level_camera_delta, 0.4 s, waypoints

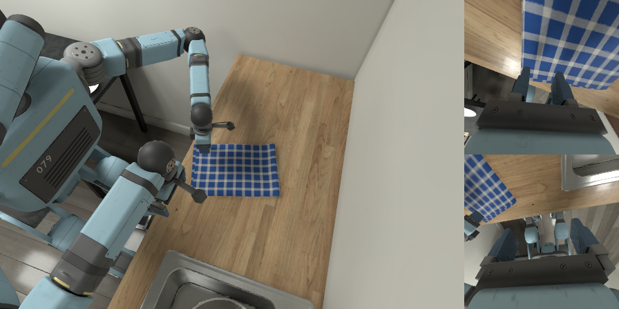R -147 677 314, 0 100 0, -32 0 -95, 94. L -85 889 617, 0 100 0, 2 0 -100, 40. Camera 944, 2 84 54, 100 -2 0

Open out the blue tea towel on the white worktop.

R500500500 L496502506500500500500
